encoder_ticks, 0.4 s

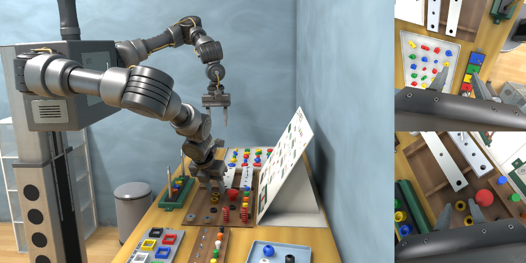R joints 85 23 -119 100 -29 -11 -91, 522 -52 36, 17 48 -86, 94 -34 0, 39. L joints 114 35 -125 112 -64 10 -107, 493 278 182, 0 0 -100, -100 0 0, 54. Torso joints 729. Base. Camera 687 -1191 502, -18 96 -23, 98 17 -6
3014,2312,695,3183,1714,1927,1017,39,3343,2451,625,3324,1321,2164,830,54,729,0,0,2048

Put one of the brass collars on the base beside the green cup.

2990,2303,690,3166,1725,1912,1006,39,3343,2451,625,3325,1321,2164,831,54,729,0,0,2048
